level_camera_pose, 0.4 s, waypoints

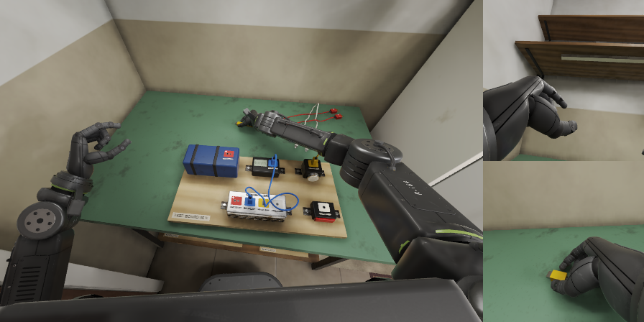R 0 513 583, -68 69 24, 33 0 94, 10, tips 13 24 105, 13 57 105, 5 36 62, -9 34 55, -18 33 50. L -273 292 292, 68 16 72, 36 78 -52, 15, tips 13 -20 105, 13 -59 105, 6 -37 62, -8 -34 55, -18 -33 50. Base. Head -3 53. Camera 531, 0 80 60, 100 0 0
R500628396432569524533500594010t500500500i500500500m500500500r500500500l500500500 L432573323568516572536578448015t500500500i500500500m500500500r500500500l500500500 B500500500 E500500

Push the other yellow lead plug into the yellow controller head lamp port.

R500630396432569524533500594000t500507500i501491500r500500499 L432573323568516572536578448014m500501500 E501500
